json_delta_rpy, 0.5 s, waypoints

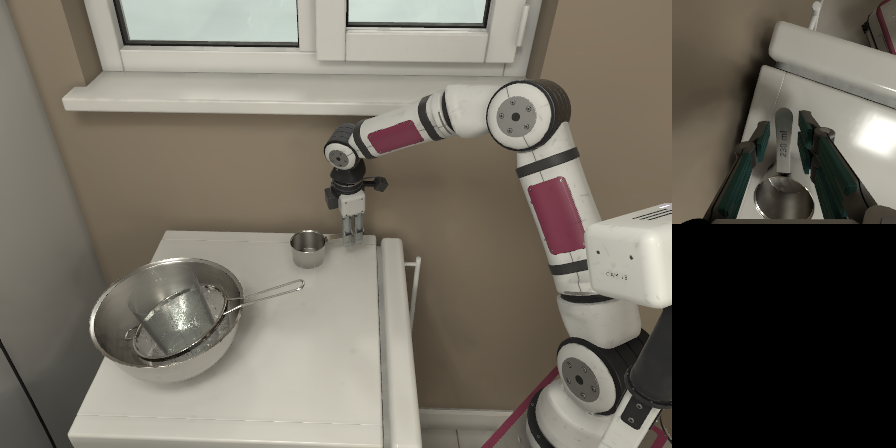R 908 -20 60, 11 -16 -98, -88 44 -17, 33. Camera 235 644 791, 59 -54 -60, -68 -73 0

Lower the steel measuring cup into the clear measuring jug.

{"arm": {"position": {"x": 0.2, "y": -1.1, "z": -1.8}, "rotation": {"roll": 0.0, "pitch": -0.1, "yaw": 0.0}, "grip": 0.00}}
